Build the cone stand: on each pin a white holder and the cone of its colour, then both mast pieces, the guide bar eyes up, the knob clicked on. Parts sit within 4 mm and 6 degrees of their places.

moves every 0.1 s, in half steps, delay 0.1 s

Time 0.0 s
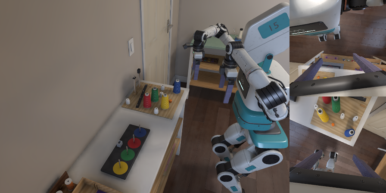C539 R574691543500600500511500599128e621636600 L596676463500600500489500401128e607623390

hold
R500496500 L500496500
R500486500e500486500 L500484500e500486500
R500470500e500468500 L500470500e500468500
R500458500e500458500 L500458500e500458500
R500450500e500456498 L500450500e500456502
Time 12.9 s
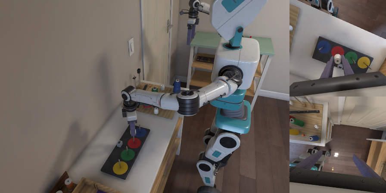C539 R576660615500600500538500592128e643623632 L472718436500600500516500401029e534635396

hold
L500512500
L500526500
L500536498
L500540500500500502500
L500554500
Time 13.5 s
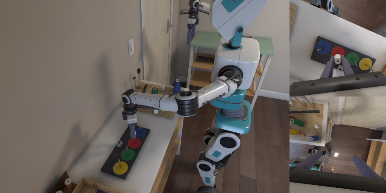C539 R576660615500600500538500592128e643623632 L472725436500600500516500401029e533637397

L500566500
L500562500
L500546500
L500524500
hold
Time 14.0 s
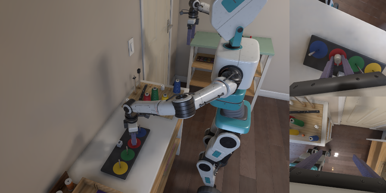C539 R576660615500600500538500592128e643623632 L472739436499600500516500401029e531642399

hold
L500500500500500500516
hold
hold
hold
hold
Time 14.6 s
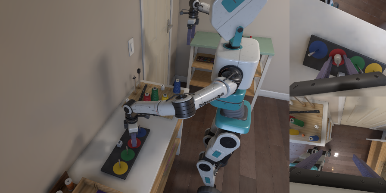C539 R576660615500600500538500592128e643623632 L472739436499600500516500401045e531642399

hold
L500478500
L500452500
L500426502
L504414506
L511424521
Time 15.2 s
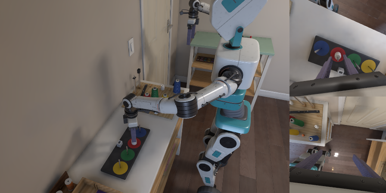C539 R576660615500600500538500592128e643623632 L472727436499600500516500401045e532639397

L521444543
L533466568500500498500
L544484585
L549498595
L549504597
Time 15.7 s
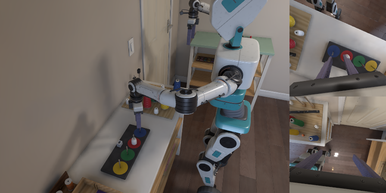C539 R576660615500600500538500592128e643623632 L481716455499600500516500401045e531635400

L549510595e473490542
L549512595e471486550
L549510595
L549510595
L547512595
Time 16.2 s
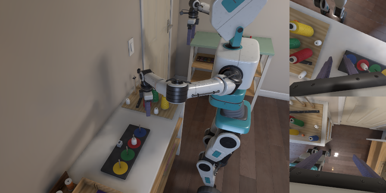C539 R576660615500600500538500592128e643623632 L495718481500600499516500401045e523632414

L547512595
L544516591502502500500e477498572
L540522581e481500571
L528532554
L514534527
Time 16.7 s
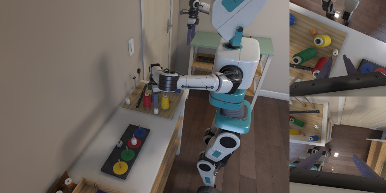C539 R576660615500600500538500592128e643622632 L506724503499600500515500401045e517633433

L505522510
L500508502
hold
hold
L500514498
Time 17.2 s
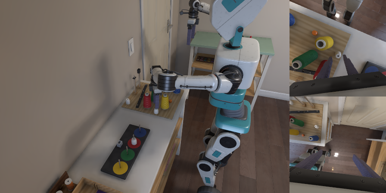C539 R576660615500600500538500592128e643622632 L506727505500600500515500401045e516634434

L502530498
L502544498
L500548498500500500500
L500546498
L498536500
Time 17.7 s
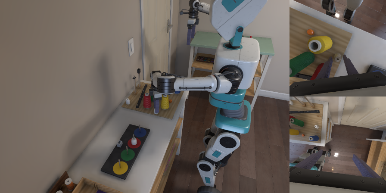C539 R576660615500600500538500592128e643622632 L506738504500600500515500401045e515640436

L500520500
L500506500
hold
hold
L500498500500500500480
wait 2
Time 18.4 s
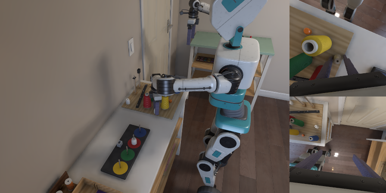C539 R576660615500600500538500592128e643622632 L506740504500600500515500401045e515641436

hold
hold
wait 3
L498482496500500500504
L493462486
L481452463
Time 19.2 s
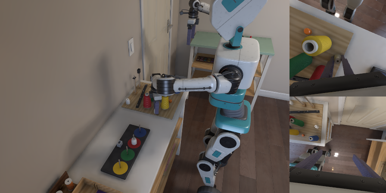C539 R576660615500600500538500592128e643622632 L506738503500600500515500401029e516639434

L472452438e516472439
L465454422e521474430
L462456416e525482428
L458458415e529488428
L458460413e530488438
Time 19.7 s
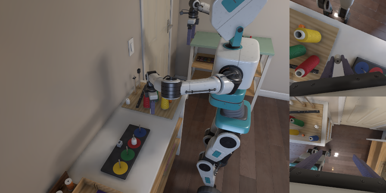C539 R576660615500600500538500592128e643622632 L497725485500600501515501401029e522634415

L458460413e532494440
L458462413e530496448
L458472411
L456482409
L455488407
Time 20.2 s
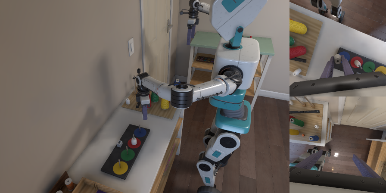C539 R576660615500600500538500592128e643623632 L486716461500600501515501401029e531634400

L455492405
L455494405
L453494407
L453494407
L456496409e506498494
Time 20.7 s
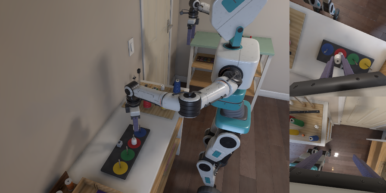C539 R576660615500600500538500592128e643623632 L473713435500600501515501401029e536637393

L458502413
L463508424
L476524449
L488530475
L495520490
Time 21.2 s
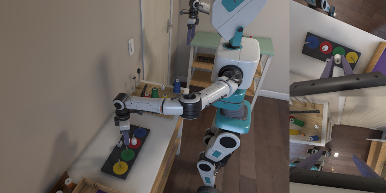C539 R576660615500600500538500592128e643622632 L464717416500600501515501401029e535638394

hold
hold
L500500502
L500502502
L500512502
L498524500
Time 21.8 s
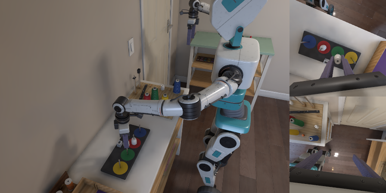C539 R576660615500600500538500592128e643622632 L464719415500600500515500401029e535639394

L498534500
L500542500
L500556500
L500566500
L500560500
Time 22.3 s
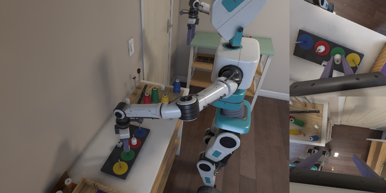C539 R576660615500600500538500592128e643622632 L464731415500600500515500401029e533643396

L500546500500500500500
L500526500
hold
hold
hold
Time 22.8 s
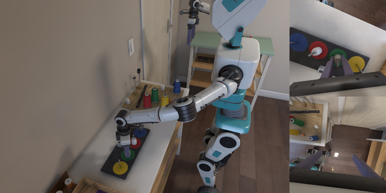C539 R576660615500600500538500592128e643622632 L464739415500600500515500401029e532645397

L500504500500500500517
hold
hold
hold
hold
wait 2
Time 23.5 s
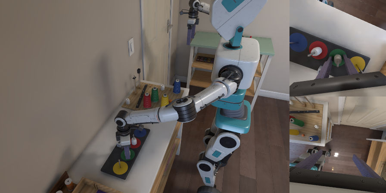C539 R576660615500600500538500592128e643622632 L464739415500600500515500401046e532645397

hold
L500476500
L500448500
L500424502e511470489
L499412508e511468491
L498426526500504502500e504472498
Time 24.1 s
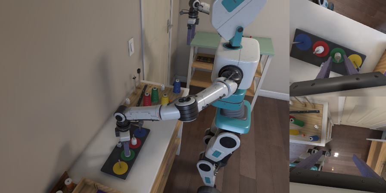C539 R576660615500600500538500592128e643623632 L464727416500600500515500401046e534640395

L497454550498508504500e496480506
L495480579498510506500
L491492601499512508500
L491502609499514508500
L492504611501514508500
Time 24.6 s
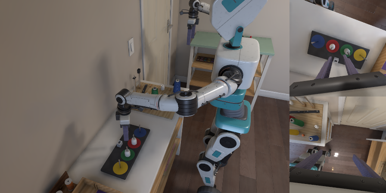C539 R576660615500600500538500592128e643622632 L463717432495600499508500400046e532637398

L492504611501514510500
L492502611501514510500e472486552
L492502611503516510500
L489502609503516510500
L491504609503514510500
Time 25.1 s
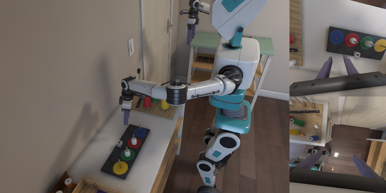C539 R576660615500600500538500592128e643622632 L460718465485599501492500400046e522634415

L492504611503514510500
L492502613503514510500
L492502611503514510500
L492502611503514510500
L492504611503514510500e490502583
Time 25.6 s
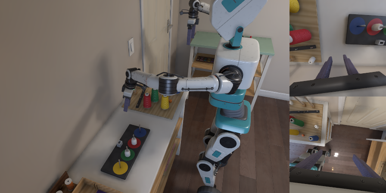C539 R576660615500600500538500592128e643622632 L458719495477597505479500402046e516636436

L490502613503514510500
L492502611503514510500
L493508605503514510500
L493516595505514510500
L494528565
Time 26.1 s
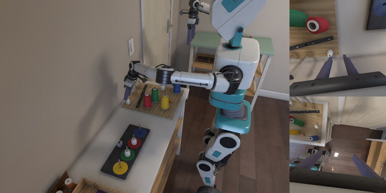C539 R576660615500600500538500592128e643623631 L456721525470595510467500406046e516640459

L496532532502504504500
L499520512
hold
L500500500
hold
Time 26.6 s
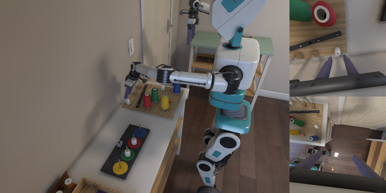C539 R576660615500600500538500592128e643623632 L455726532468594513464500407046e517643463

L498502500
L498514498
L498528500
L498544500
L498552500
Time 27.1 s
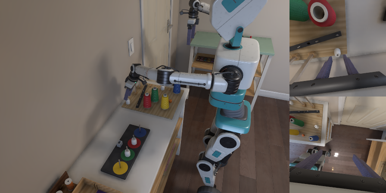C539 R576660615500600500538500592128e643623632 L455732532469594513464501407046e517647464

L498546498
L498534498
L500520500
hold
hold
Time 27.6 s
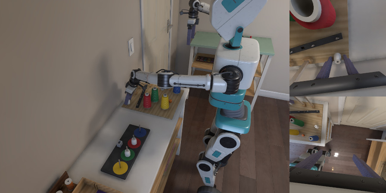C539 R576660615500600500538500592128e643623632 L454740532468594513464500407046e518652466

hold
L500500498500500500480
hold
hold
hold
hold
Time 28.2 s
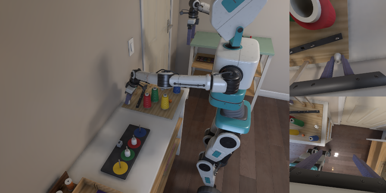C539 R576660615500600500538500592128e643623632 L454740532468594513464500407029e517652466

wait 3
L500480496500500500504
L499464486500498500500
L499460458500492500500
L501466428500488500500
L500472406500486500500
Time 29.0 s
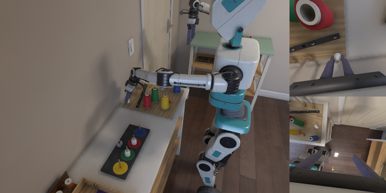C539 R576660615500600500538500592128e643623632 L454733526467594511467500405029e515645456

L501480398500484498500
L501484396500482498500e502468418
L501484396498482498500
L499484394498482500500
L499484394500482500500
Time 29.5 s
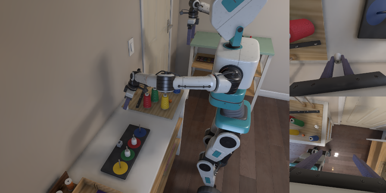C539 R576660615500600500538500592128e643622632 L454727498466594506483500402029e516637432

L501482394500484498500
L501482394498484498500
L501484394498482500500
L499484396500482500500
L501484394500482500500
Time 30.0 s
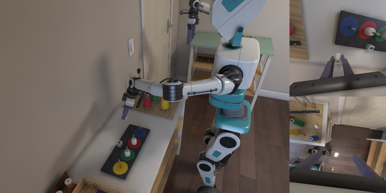C539 R576660615500600500538500592128e643622632 L454723469465594501499500400029e524635411

L501482396500482500500e536496439
L501484396498482498500e538494445
L501484396498484498500
L499484394500482500500e538520447
L499482394500482500500
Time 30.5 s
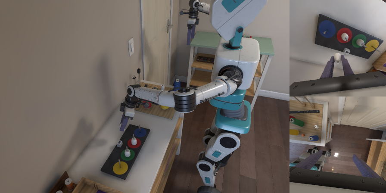C539 R576660615500600500538500592128e643622632 L455718440466594495515500401029e534636395

L501484394498482500500
L501482396498482500500
L501482396498482500500
L501486396500484500500
L499494400500484500500
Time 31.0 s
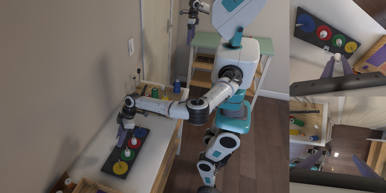C539 R576660615500600500538500592128e643622632 L455713411468594490531500405029e545640385

L500502414500486500500
L500518444498490500500
L500530472
L499522490498498500500
hold
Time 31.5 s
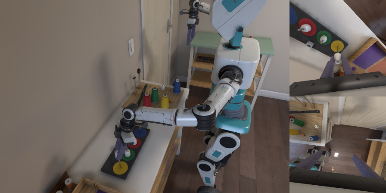C539 R576660615500600500538500592128e643622632 L455716395469594487540500408029e547642383

L500500500
hold
L500502500
L502512500
L502524500
L502534500
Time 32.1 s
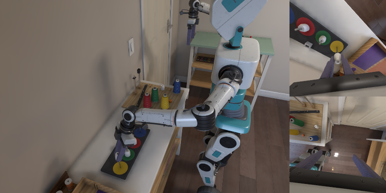C539 R576660615500600500538500592128e643622632 L455719394469594486540500408029e547642383

L500542500502500500500
L500554500
L500564502
L500560502
L500546500
